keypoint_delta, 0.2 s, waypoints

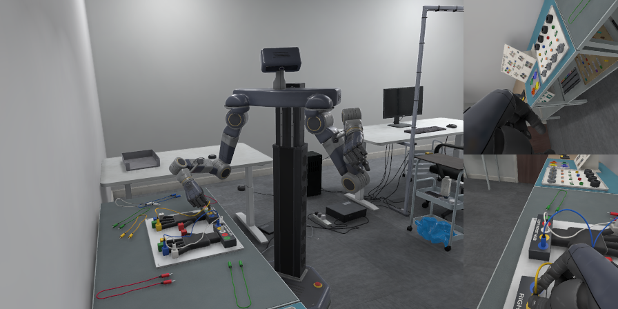R -134 609 1437, 53 84 8, 16 0 -99, 0, tips 16 39 125, 16 56 126, 7 44 71, -10 40 63, -21 39 56. L 464 375 1167, 43 76 -48, 75 0 67, 11, tips 15 -28 125, 15 -65 125, 7 -43 74, -10 -41 66, -21 -40 59. Base. Camera 1451, -1 25 97, 100 4 0

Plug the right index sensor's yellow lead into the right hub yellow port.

R501510499500500502500501502t499510497i502489497m500500498r500500499l500500499 L500500500503500502496500496t500501499i500500500m500500500r500500500l500500500 B500500500
